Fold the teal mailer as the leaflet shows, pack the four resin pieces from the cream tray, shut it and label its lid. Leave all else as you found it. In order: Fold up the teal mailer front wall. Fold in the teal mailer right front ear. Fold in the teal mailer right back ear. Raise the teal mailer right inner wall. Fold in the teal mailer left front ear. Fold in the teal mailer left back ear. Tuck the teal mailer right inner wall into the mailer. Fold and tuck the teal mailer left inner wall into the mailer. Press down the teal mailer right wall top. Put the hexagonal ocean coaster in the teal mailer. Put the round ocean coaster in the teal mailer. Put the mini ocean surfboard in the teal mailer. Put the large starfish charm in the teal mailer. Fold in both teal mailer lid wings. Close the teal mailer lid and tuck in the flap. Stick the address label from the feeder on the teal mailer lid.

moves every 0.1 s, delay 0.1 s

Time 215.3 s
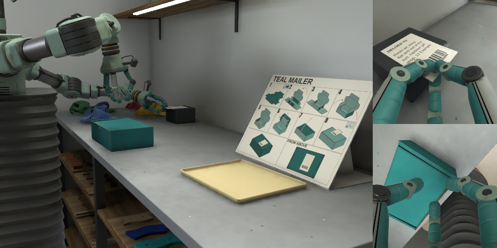C510 R441535580515598508414517453036t500474647i522513647m478513646e428487505 L472562725585526454470452418000t500507646i506497647m492495646e357538725

hold
L498499501
hold
hold
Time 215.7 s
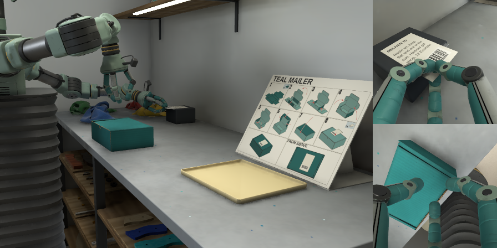C510 R441535580515598508414517453036t500474647i522513647m478513646e428487505 L472562725585526454470452418000t500507646i506497647m492495646e357538725

Lm508504496
hold
Lt500493497
Lt500494497
R501499506 L496498500t500492496i490505494m510505495
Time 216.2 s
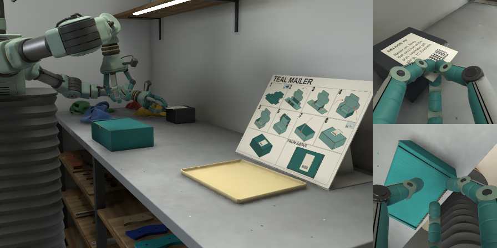C510 R441535580515598508414517453036t500474647i522513647m478513646e428487505 L472562725585526454470452418000t500507647i506497647m492496647e357538725

R505499516 L494497498i488506493m511505494
R510499526 L487494495t500491495m511506493
R512498532 L478490491
R512498534 L465483485m510509493e457499523
